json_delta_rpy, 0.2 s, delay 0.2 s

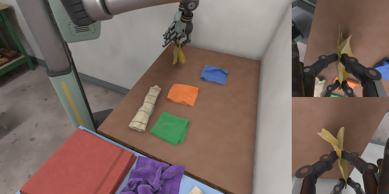R 539 -85 953, -3 16 -99, -91 40 10, 0, tips 0 -12 145, 23 87 142, 0 6 146, -23 78 145. L 572 2 954, -15 -10 -98, 91 -41 -10, 1, tips 0 7 145, 23 -84 143, 0 -11 146, -23 -78 145. Base. Camera 87 -892 1429, 21 68 -70, 95 -31 -2

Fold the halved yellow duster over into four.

{"right": {"position": {"x": -5.7, "y": -8.2, "z": 1.1}, "rotation": {"roll": 0.2, "pitch": 1.1, "yaw": 5.0}}, "left": {"position": {"x": -14.1, "y": -5.3, "z": 0.7}, "rotation": {"roll": 0.0, "pitch": 0.8, "yaw": 4.9}, "grip": 0.00}}
